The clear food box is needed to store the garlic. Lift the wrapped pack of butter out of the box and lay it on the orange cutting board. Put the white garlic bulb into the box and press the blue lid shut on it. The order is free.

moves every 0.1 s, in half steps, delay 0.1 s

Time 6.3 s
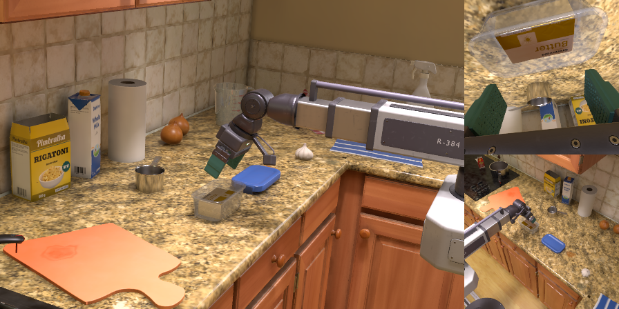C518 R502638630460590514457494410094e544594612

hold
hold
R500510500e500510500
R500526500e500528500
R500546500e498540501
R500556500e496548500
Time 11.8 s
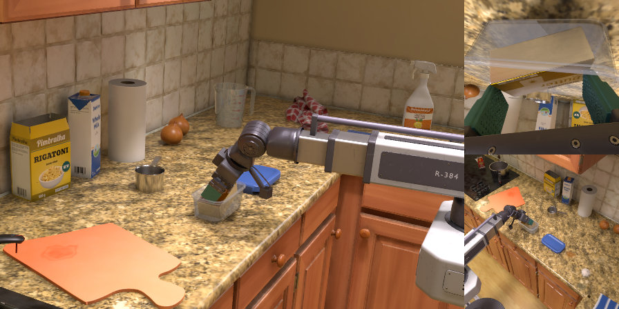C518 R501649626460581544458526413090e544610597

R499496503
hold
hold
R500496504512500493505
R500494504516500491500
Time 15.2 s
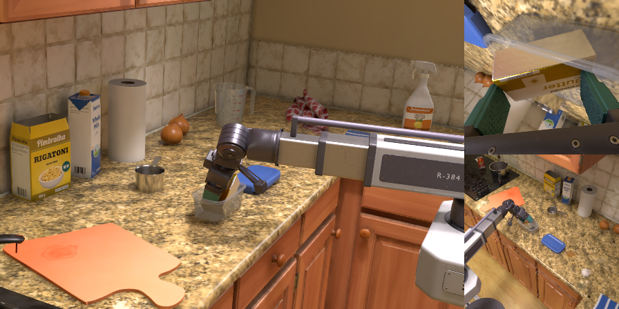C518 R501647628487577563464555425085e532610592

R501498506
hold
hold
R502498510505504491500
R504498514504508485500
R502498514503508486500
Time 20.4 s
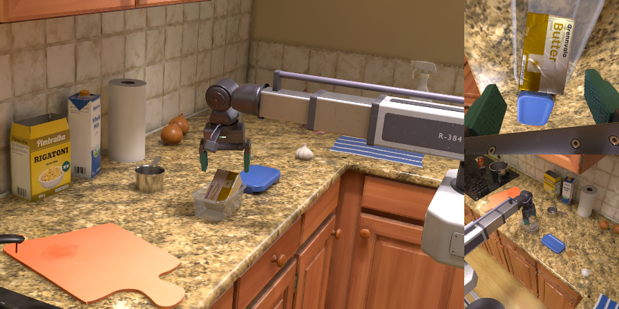C518 R506639634509599511401507515094e524591618

R502502504487538514500
R500502504488534512500
R500502504492522508500
R500500500497508503500
R500500500
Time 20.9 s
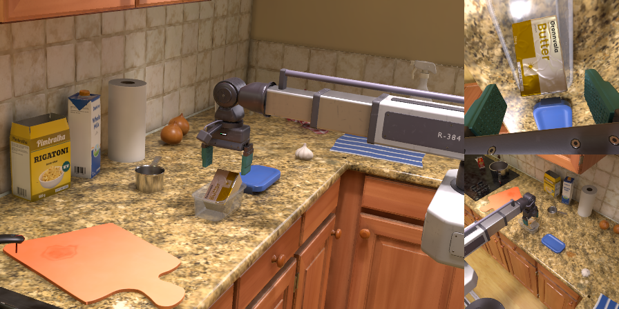C518 R506640635501600500409500542094e528591623

R500500500
hold
R500504500
R500518500e500518500
R500534500e500534500
R500546500e500544500
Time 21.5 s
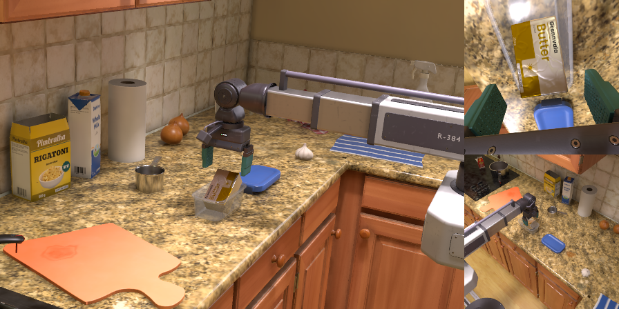C518 R506641635500600500410500543094e528592623

R500546500e500546500
R500534500e500534500
R500516500e500516500
hold
hold
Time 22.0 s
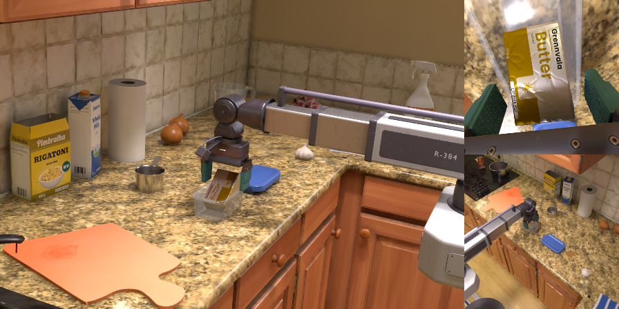C518 R506650635500600500410500543094e528601623

R500500500500500500460
R500500500500500500460
R500500500500500500460
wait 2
R500500500500500500460
R500500500500500500460
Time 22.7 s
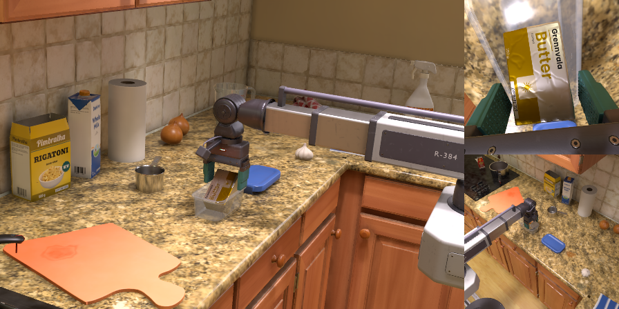C518 R506650635500600500410500543076e528601623

R500500500500500500460
R500500500500500500490
R500500500500500500490
R500500500500500500490
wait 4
R500498500
R500490500e500490500
R500474500e500476500
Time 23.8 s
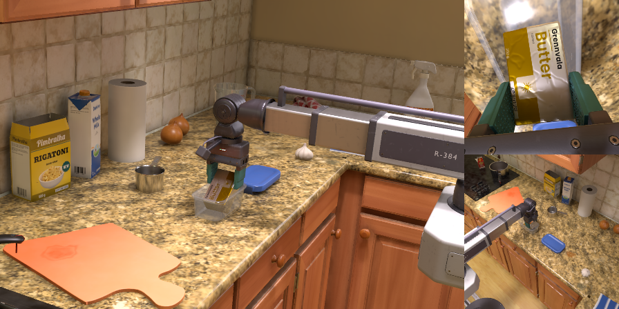C518 R506650635500600500410500543062e528601623

R500464500e500466500
R500466500e500468500
R500482500
hold
hold
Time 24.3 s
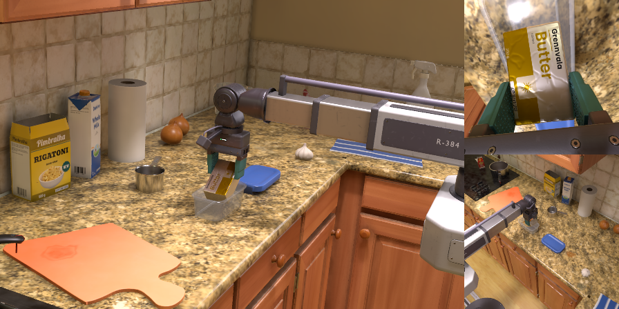C518 R506643635500600500410500543062e528595623

R498500496487500506500
R498496494475500513500
R498492494468500516500
R498490494466500517500
R498486494466500517500
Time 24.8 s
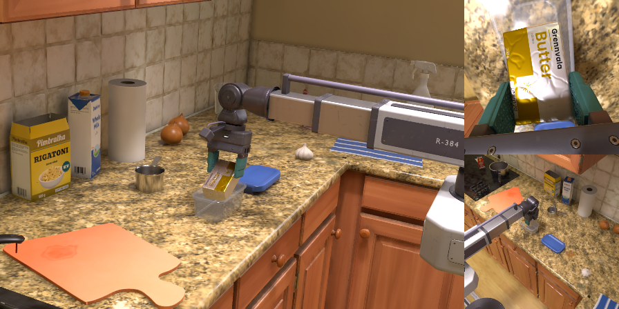C518 R505642634492598484410500543062e530595628

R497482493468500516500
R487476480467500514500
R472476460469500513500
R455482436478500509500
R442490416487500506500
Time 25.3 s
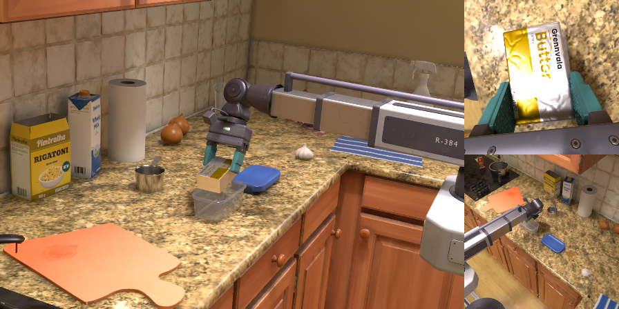C518 R501638628480589458410500543062e533595635

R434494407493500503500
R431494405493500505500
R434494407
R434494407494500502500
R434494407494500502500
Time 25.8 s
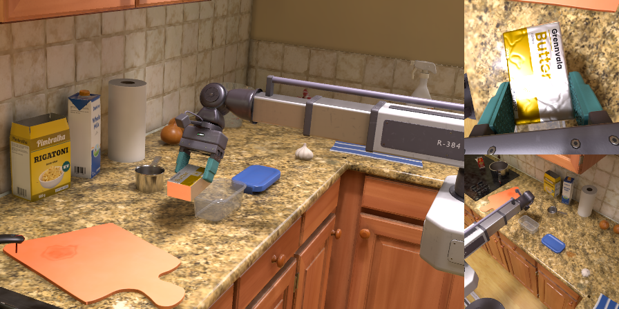C518 R485636605478586453410500543062e520595620

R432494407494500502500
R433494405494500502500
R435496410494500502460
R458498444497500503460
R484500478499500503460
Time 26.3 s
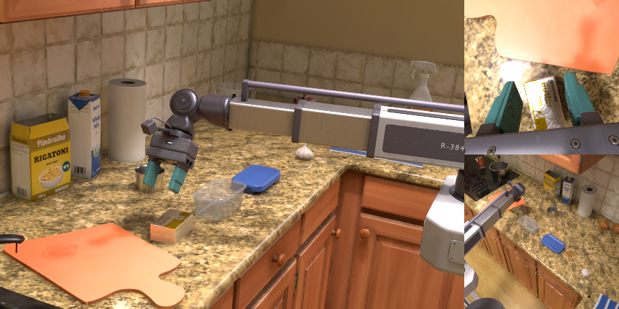C518 R468635582477583450410501543052e505595602

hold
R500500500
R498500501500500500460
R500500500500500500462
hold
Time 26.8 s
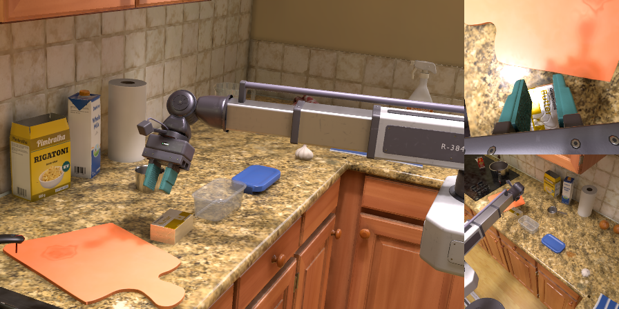C518 R468635581476583449410500543024e504595600

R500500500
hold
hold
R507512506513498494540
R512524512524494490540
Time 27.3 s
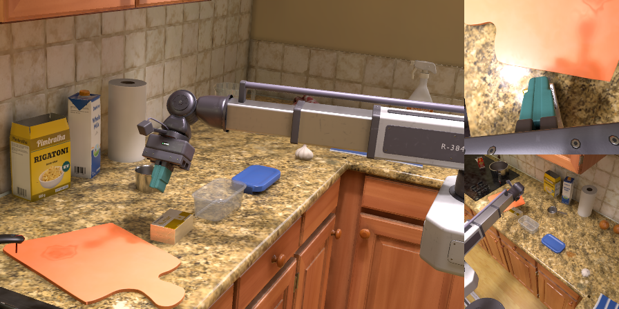C518 R468635581476583450410500543000e504595600

R515528515531494487540
R516524517531494487540
R516520517532494488540
R513518516532494488540
R513516516533494486540
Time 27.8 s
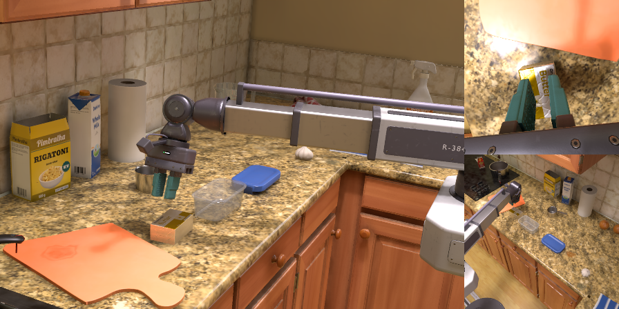C518 R472641585488595472407499538024e502595595

R515512515533494486540
R515508515531492487540
R515504515529494487540
R509502511520496491539
hold
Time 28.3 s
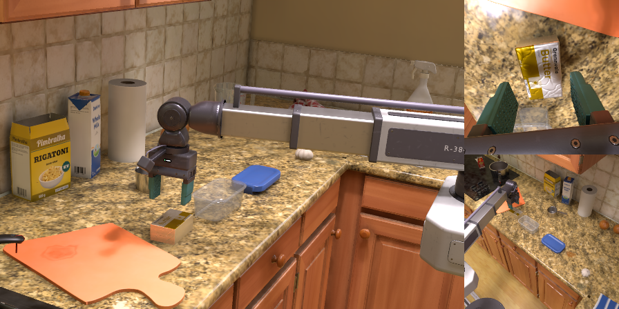C518 R475644589499600498405500533069e500595587

hold
hold
hold
R500504500
R500516500e500516500
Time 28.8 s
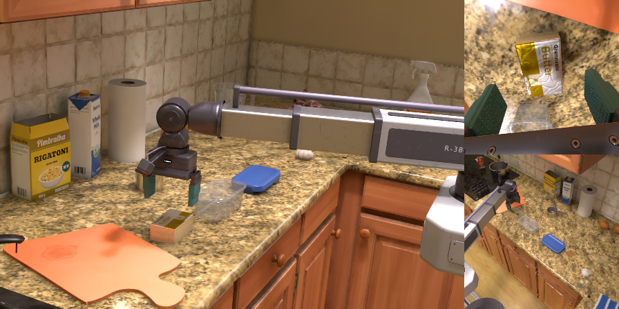C518 R475644589500600500405500532094e500595586

R500534500e500532500
R500550500e500544500
R500560500e500550500
R500562500e500548500
R500560500e500548500
